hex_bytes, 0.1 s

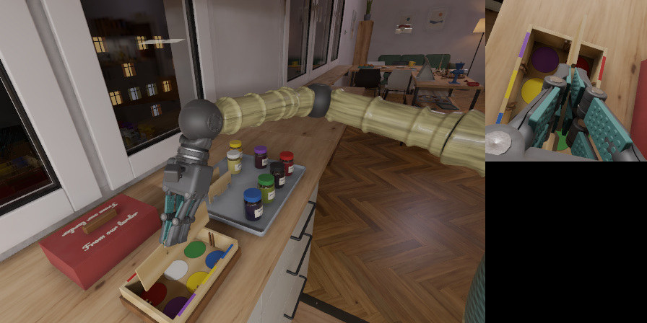R -150 335 343, -26 84 -47, -87 0 49, 3. Base. Camera 1363, -2 46 89, 100 4 0

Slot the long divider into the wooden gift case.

8087EB825800800800FED800800800
